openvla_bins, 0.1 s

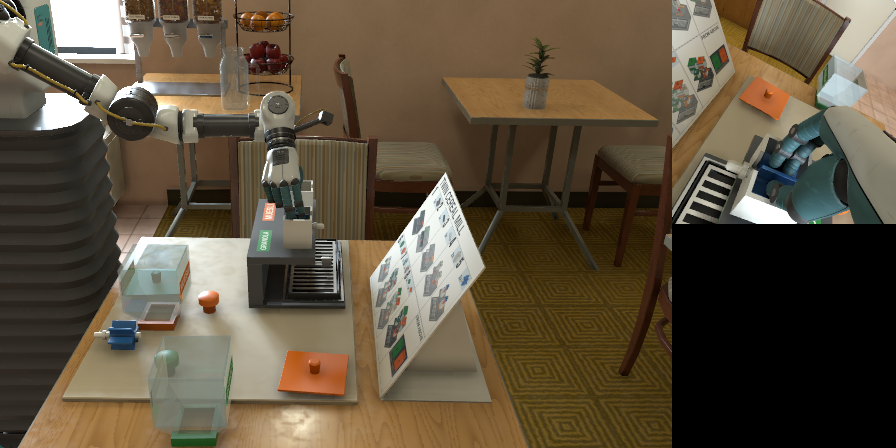R -77 -21 1377, 19 92 33, -5 35 -94, 11, tips 15 35 124, 24 61 125, 5 60 124, -10 41 60, -22 40 54. Base. Camera 1516, 2 -91 -42

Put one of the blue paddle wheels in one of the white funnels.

128 121 125 128 128 128 40 128 128 128 128 128 128 129 129 129 128 128 128 128 128 129 128 128 128
